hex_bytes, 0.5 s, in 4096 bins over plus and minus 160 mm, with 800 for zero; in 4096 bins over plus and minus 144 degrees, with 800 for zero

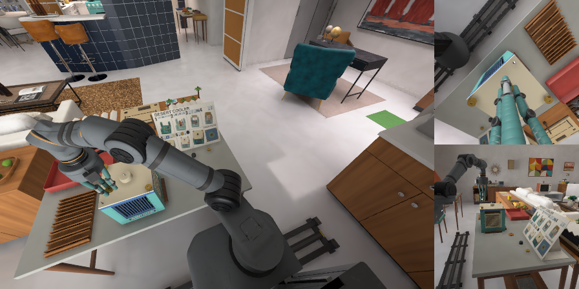R -436 589 293, 0 100 -1, -93 -1 -36, 25. Base. Camera 875, 0 74 67, 100 0 0

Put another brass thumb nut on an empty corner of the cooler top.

961A6F887802801729FFF800800800
